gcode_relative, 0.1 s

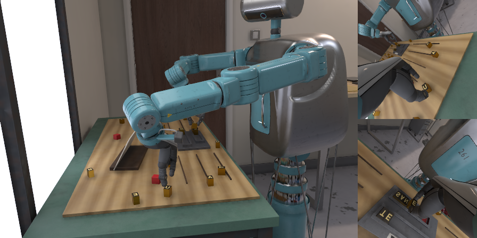R 385 -90 77, 14 0 -99, -99 2 -14, 9, tips 15 28 124, 16 60 126, 6 45 64. L 542 400 64, 0 0 -100, 41 91 0, 27, tips 15 -18 124, 15 -76 125, 6 -44 74. Base. Camera 587 1141 401, -10 -97 -24, -99 12 -4

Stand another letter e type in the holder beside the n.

T1 G91 G1 X-0.7 Y1.3 Z-0.8 A0.0 B0.0 C0.0 S0.0
T2 G91 G1 X0.0 Y0.0 Z0.0 A0.0 B0.0 C0.0 S27.0
